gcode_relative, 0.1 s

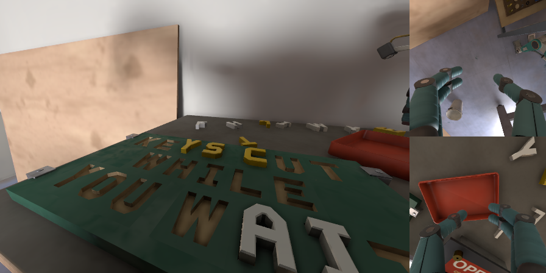R 553 -253 83, 0 0 -100, 69 -72 0, 38, tips 0 -28 146, 12 27 147, -12 27 147. L 251 636 153, 0 0 -100, -43 -90 0, 56, tips 0 37 145, 12 -35 147, -12 -36 146. Base. Camera 183 31 131, 88 32 -34, 34 -94 0

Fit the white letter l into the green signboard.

T1 G91 G1 X12.3 Y-27.7 Z-0.3 A-0.1 B0.0 C-4.6 S38.3
T2 G91 G1 X0.0 Y0.0 Z0.0 A0.0 B0.0 C0.0 S55.9
